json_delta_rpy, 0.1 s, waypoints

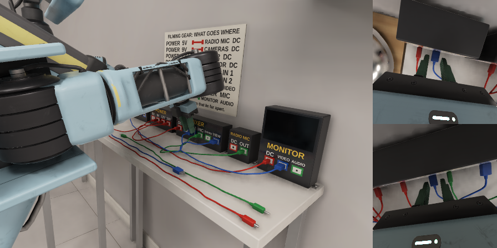R 624 40 61, 38 0 -93, -1 -100 0, 28. L 627 462 60, 38 1 -93, 0 -100 0, 29. Base. Camera 20 -603 309, 65 71 -25, 75 -66 5

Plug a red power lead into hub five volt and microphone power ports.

{"right": {"position": {"x": -11.4, "y": -12.2, "z": 12.1}, "rotation": {"roll": -0.4, "pitch": 0.1, "yaw": 0.0}}, "left": {"position": {"x": -12.8, "y": -0.8, "z": 12.1}, "rotation": {"roll": 0.0, "pitch": -0.1, "yaw": -0.2}}, "base": {"forward": 0.2, "left": 0.0, "turn_left": 0.0}}
